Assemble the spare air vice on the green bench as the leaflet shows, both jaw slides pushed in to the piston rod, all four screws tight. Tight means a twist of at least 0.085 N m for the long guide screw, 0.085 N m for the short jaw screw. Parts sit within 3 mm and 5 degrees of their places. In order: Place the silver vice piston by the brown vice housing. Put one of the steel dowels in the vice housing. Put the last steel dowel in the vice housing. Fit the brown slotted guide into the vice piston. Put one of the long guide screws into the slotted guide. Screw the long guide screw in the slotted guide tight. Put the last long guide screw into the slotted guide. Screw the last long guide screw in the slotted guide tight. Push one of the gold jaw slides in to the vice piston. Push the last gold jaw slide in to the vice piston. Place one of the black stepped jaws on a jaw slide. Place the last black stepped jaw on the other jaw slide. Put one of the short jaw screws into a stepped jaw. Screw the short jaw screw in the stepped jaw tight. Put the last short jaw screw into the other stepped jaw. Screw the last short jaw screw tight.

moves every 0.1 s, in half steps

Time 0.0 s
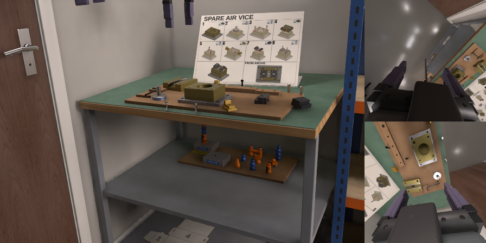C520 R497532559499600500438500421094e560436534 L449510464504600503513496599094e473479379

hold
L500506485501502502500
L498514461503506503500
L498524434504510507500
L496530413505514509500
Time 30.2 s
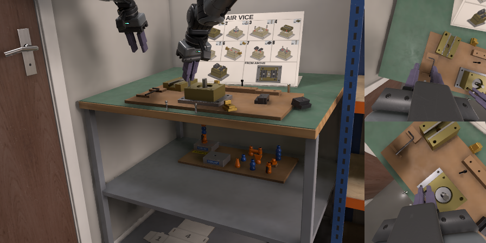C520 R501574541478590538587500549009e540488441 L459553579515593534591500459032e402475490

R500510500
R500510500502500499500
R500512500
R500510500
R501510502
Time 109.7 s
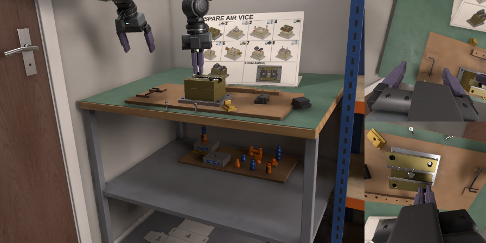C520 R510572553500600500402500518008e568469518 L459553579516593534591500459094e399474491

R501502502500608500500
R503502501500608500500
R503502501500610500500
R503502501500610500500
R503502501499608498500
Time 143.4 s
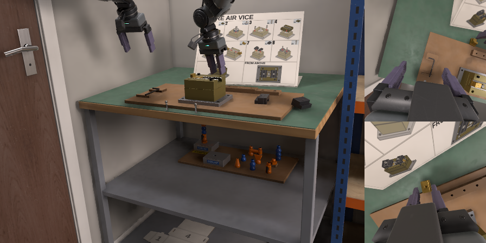C520 R531581591520597513573494432032e546476514 L459553579515593534591500459094e399474492

R501502502500498500500
R500500500
hold
R500504500498500501500
R500510500495498503500
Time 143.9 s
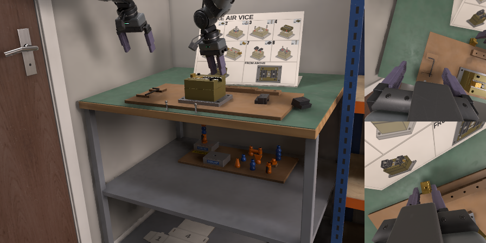C520 R531581591520597513574494433032e545476515 L459553579516593534591500459094e400474492

R497514499493496504500
R496514498495496503500
R498508497
hold
hold
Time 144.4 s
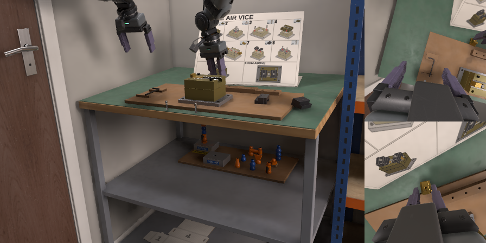C520 R531584591517598510576493435032e542473519 L459553579516593534591500459094e400474492

hold
Re518516494 L500498500e499508498
Re531532486 Le497518495
Re533542481 Le496524493
Re527544479 Le497524495
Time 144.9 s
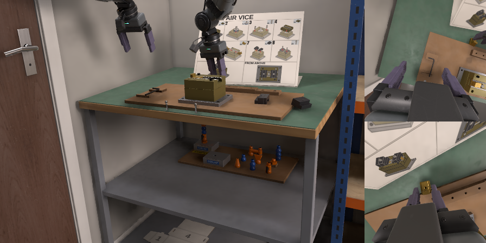C520 R531584591517598510576493435032e547479517 L459553579516593534591500459094e399477491

R498500501e522542482 Le497526495
Re518534487 Le498524497
R500502500 L500502500
Re504510495 Le500508500
hold
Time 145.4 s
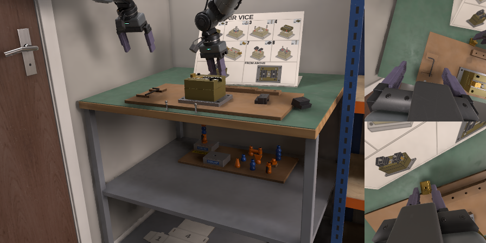C520 R531584591517598510576493435032e550487514 L459553579516593534591500459094e398482490

hold
hold
hold
R499506498499498503500
R498512497
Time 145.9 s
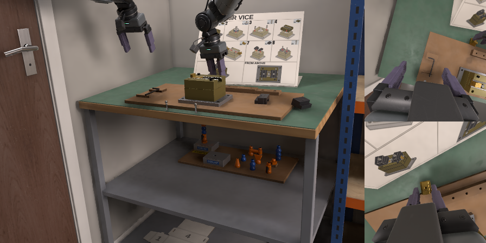C520 R531585591516598510576494436032e550487513 L459553579516593534591500459094e398482489

R498516497
R495516496
R498512497
L500500500
hold
hold
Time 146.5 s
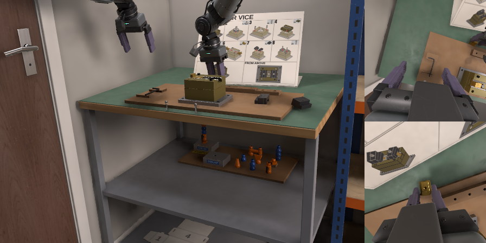C520 R530588590516598510577494436032e549487514 L459553579516593534591500459094e398482489

R500500500500500500468
hold
hold
hold
hold
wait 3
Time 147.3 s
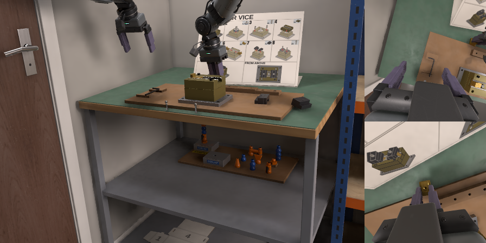C520 R530588590516598510577494436019e549487514 L459553579516593534591500459094e398482489

R500488500
R500466500498500501500
R499446491499492503500
R500434477499480505500
R505440449498460508500e550526436
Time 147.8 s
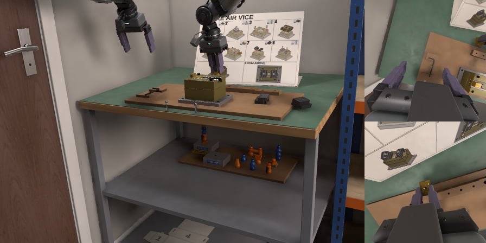C520 R530577588513599510581495442019e555490507 L459553579516593534591500459094e398482489

R508456426501438513500e560524421 L500500500
R509470409502424515500e568518414
R510474402505418516500
R508474403509416516500
R507472401515416514500
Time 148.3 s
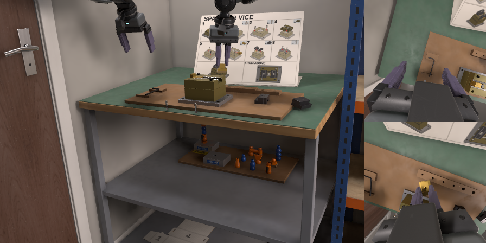C520 R532567564491598517599508507019e575493484 L459553579516593534591500459094e398482489

R506472399520418514500
R506472399522420515500
R505478402526422513500
R505484406531426510500
R505504421528440509500
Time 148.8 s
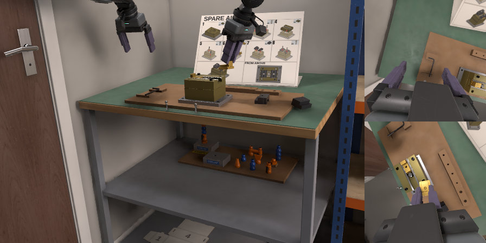C520 R534561538466591523567507574019e596482458 L459553579516593534591500459094e398482489

R504532447520460507500
R501546474511478503500
R498544489505490501500
R501530497
R502514499
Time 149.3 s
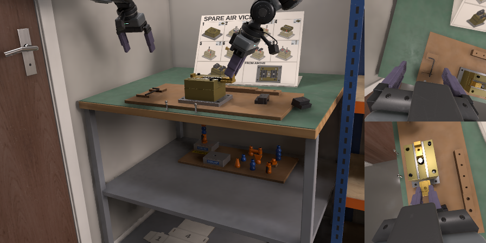C520 R534570530458587524550500586019e597480452 L459553579515593534591500459094e398482489

hold
hold
hold
R498498501
R492498502
R490500503
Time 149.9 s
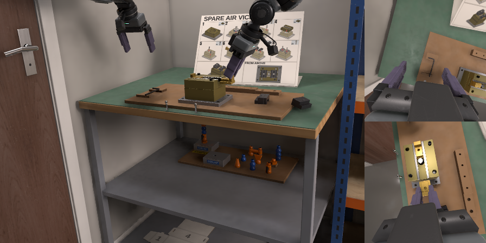C520 R533571530458588524550500586019e597481452 L459553579516593534591500459094e398482489

R489500504
R491500505
R490498506
R490500506
R488500507
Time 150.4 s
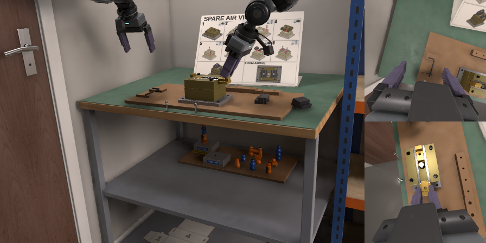C520 R530571532458587524550500586019e595482454 L459553579515593534591500459094e398482489

R491500505
R491500505
R491500505
R490500506
R490500506
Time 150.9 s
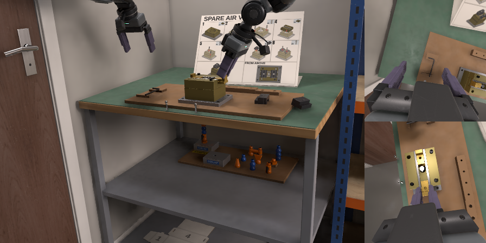C520 R528571533458587524550500586019e594483455 L459553579516593534591500459094e398482489

R490500506
R490500506
R491500505
R491500505
R490500506
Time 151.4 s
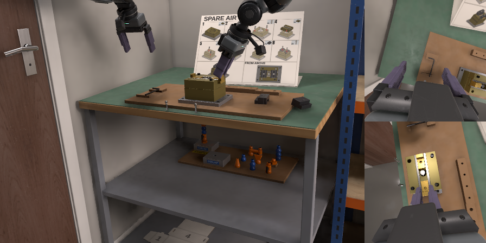C520 R526571535458587524551500586019e593485456 L459553579516593534591500459094e398482489

R490500506
R490500506
R491500505
R491500505
R493500504
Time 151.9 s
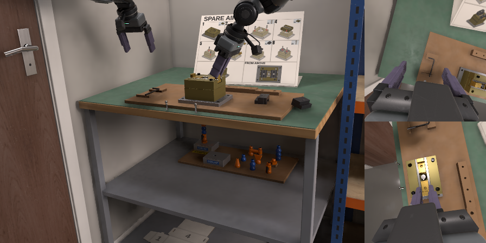C520 R523571536458587524550500586019e591486458 L459553579516593534591500459094e398482489

hold
R498500501
hold
hold
R500500500500500500513
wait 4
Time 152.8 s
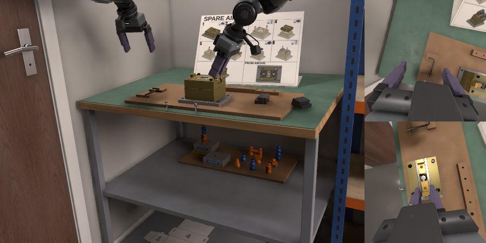C520 R523571537458587524550500586032e591486458 L459553579516593534591500459094e398482489

hold
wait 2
R500496500 L500494500
R500482500e504480502 L500482500e500482500
R500466500e504462502 L500466500e501464502
R500458500e500456500 L501458502e501456502
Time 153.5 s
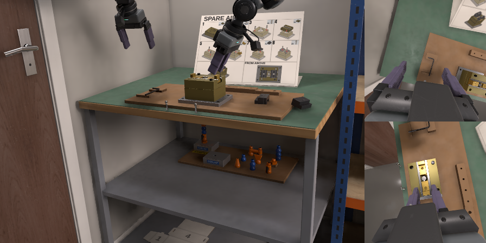C520 R523566537458587524550500586032e591482459 L459549579516593534591500459094e398478489

R500464500e497460499 L500464500e501460502
R500474500e498472501 L499474498e500470500
hold
L500498500
hold
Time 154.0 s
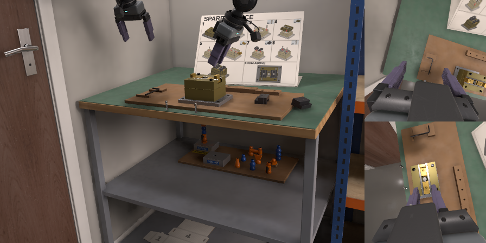C520 R523561536458587524550500586032e591476459 L459544579515593534591500459094e398472489

R500498500
hold
R502500499498506501534
R510502497489520504500
R518506494480540509500
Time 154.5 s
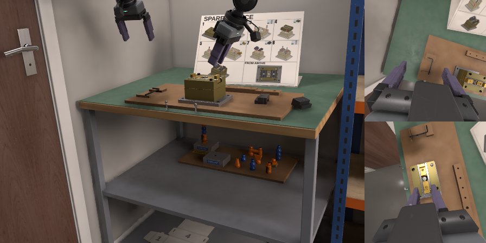C520 R524561536458588524556504583032e591476458 L459543579516593534591500459094e398472489

R528512493471560514500
R533516490462572518500
R536518490460578519500
R536518490460580519500
R537518488459580517500
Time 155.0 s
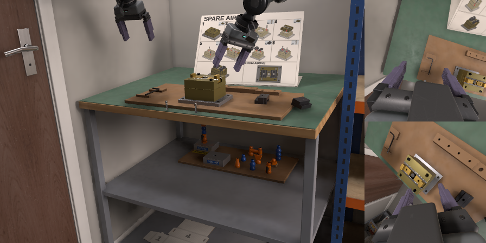C520 R531565534460589522589533532066e587478452 L459543580516593534591500459094e398472489

R536518490461580516500
R536518490461580516500
R535520489461580516500
R536518490462580515500
R536518490462580515500
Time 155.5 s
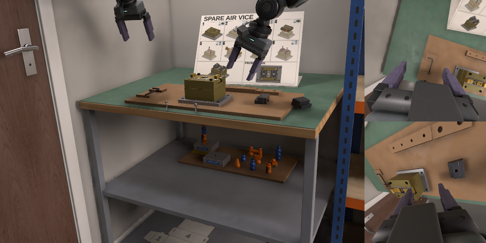C520 R542570531461590519570542443066e581481448 L459543579516593534591500459094e398472489

R538518489462580515500e481506495
R536518490461582513500e482508497
R534518491463580512500
R533520490466578513500
R533520490468576512500
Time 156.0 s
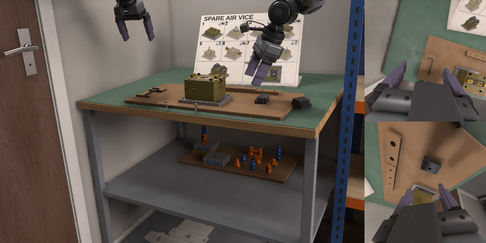C520 R552575528462591516502519402066e575483447 L459543579516593534591500459094e398472489

R529522490468566509500
R522524494476550507500
R513522499486532504500
R505514497494514501500
hold
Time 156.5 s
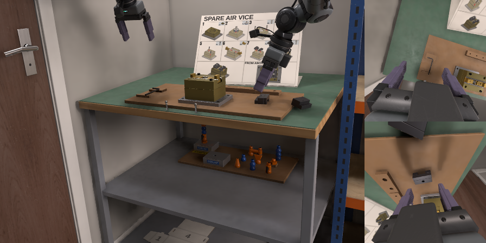C520 R557581527463592515462500407066e570486449 L459543579516593534591500459094e398472489

R502500499
hold
R500500500500500500500
hold
R501508502
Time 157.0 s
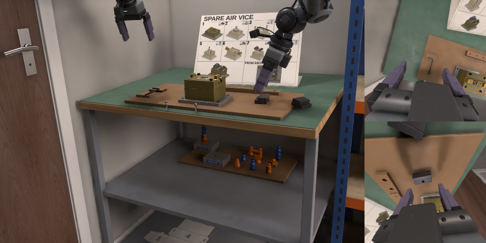C520 R557581526463592515462500407066e570486449 L459543579516593534591500459094e398472489

R505520504
R505526504
R503526501
R500524500
R500522500
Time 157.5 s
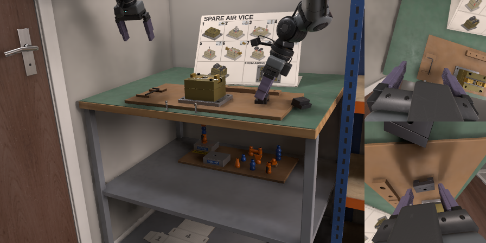C520 R558587527463592515462499407066e570486453 L459543579516593534591500459094e398472489

R500516500
hold
hold
R500500500500500500460
R500500500500500500460
R500500500500500500460
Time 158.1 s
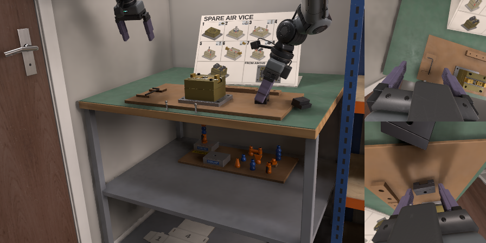C520 R558589527463592515462500407066e570487454 L459543579516593534591500459094e398472489

hold
R500500500500500500460
R500500500500500500490
R500500500500500500490
R500484500500500500490
R500462500
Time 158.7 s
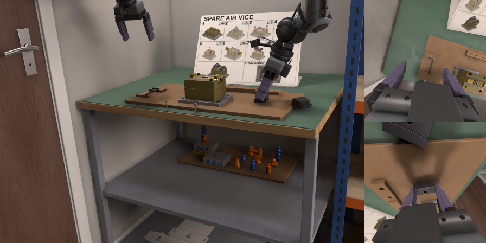C520 R558588527463592515462499407050e570487453 L459543579516593534591500459094e398472489

R487446505502500499500
R465436511503502498500
R440438516505506497500
R426444520507508496500e435508464
R420448521508508498500e400512468
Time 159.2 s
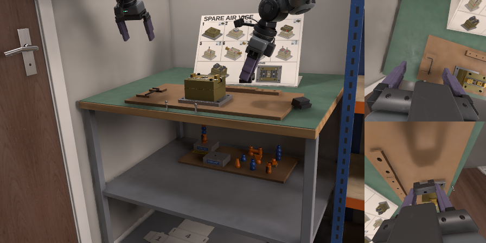C520 R545571531466592520458505409050e562487444 L459543579516593534591500459094e398472489

R417448521508508498500e392508470
R422450520507510496500e417500470
R422450520509510495500e425494470
R428468519508508498500e443492473
R436496517506506499500e476492482
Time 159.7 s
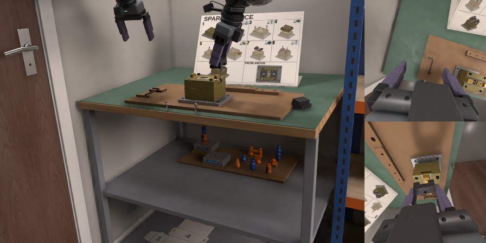C520 R523560536471591529451512414050e539487437 L459543579515593534591500459094e398472489

R460518512505504497500
R484530505
R497524499
hold
hold
R500500500
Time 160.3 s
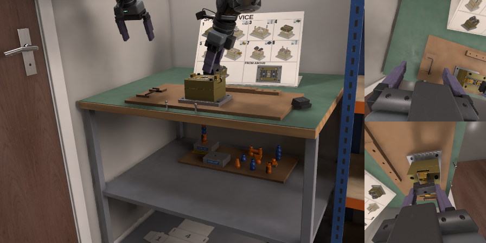C520 R520565537473591531450514415050e540486436 L459543579516593534591500459094e398472490

R500502500
R500506500
R503508501501500502500
R503506501
R504502502
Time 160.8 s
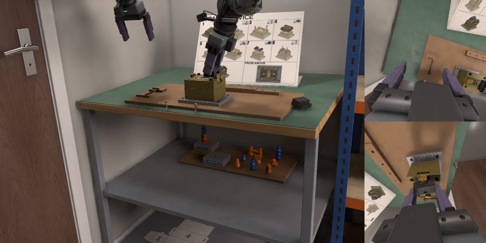C520 R520567537472591531450514415050e540487437 L459543579516593534591500459094e398472490

hold
R501500502498500501500
hold
R501500502498500501500
R501500502497500502500
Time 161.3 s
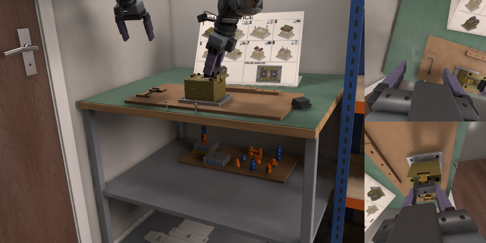C520 R520567538471591530450513414050e539487438 L459543579516593534591500459094e398472490

R501500502497500502500
R501500502497500502500
hold
R500500500498500501500
R500500500497500502500
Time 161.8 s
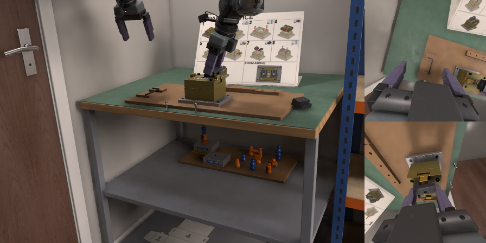C520 R520568538470591528450509414050e538488440 L459543579516593534591500459094e398472490

R500500500495500503500
R500500500495500503500
R502502499495500503500
R500502500495500503500
R500500500495500503500
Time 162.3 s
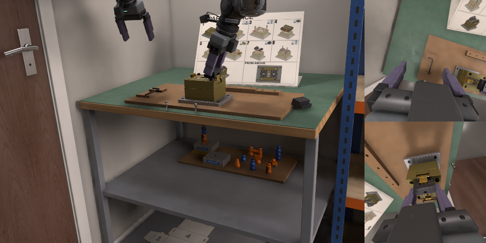C520 R520568538467592523449504414050e536489443 L459543579516593534591500459094e398472490

R500500500495500503500
R502502499495500503500
R502504499
R503506498
R502506499
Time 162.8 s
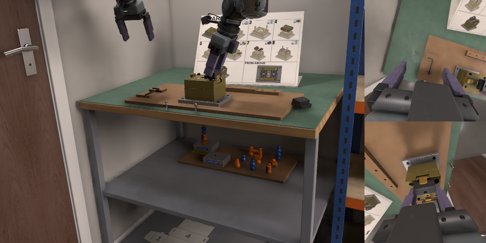C520 R521569537466592520449500414050e535489446 L459543579516593534591500459094e398472490

hold
hold
R500502500500500500516
hold
hold
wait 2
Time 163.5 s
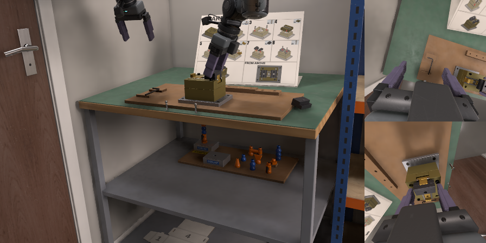C520 R521570537465592520449500414066e535489446 L459543579516593534591500459094e398472490

hold
R502492499
R503470501
R514456496501502502500e456494496
R548474483502508503500e460494495
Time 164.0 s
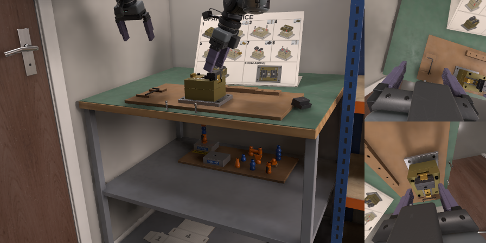C520 R522564537465591521449500414066e531488445 L459543579516593534591500459094e398472490

R580500470503514505500e488498495
R598518466504518507500e514502496
R598524466503518510500e530504499
R595526465503518510500
R596528467502518508500
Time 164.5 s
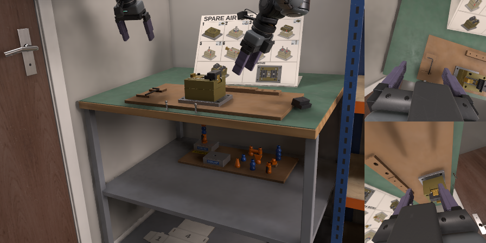C520 R547568528463588530436499423066e534489445 L459543579516593534591500459094e398472489

R596528467502516508500
R596526467503516510500
R597526464503518510500e572498500
R597528464503516510500e576494499
R595528465503516510500
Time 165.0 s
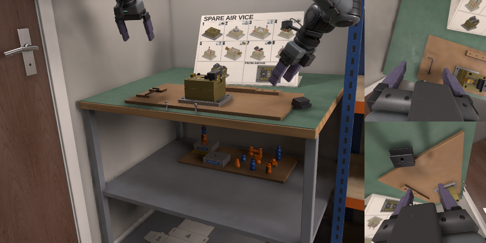C520 R573576518460583538425495434066e552489445 L459543579516593534591500459094e398472489

R585528471501514509500
R558530480501510506500
R535526489502506503500
R512516493
hold
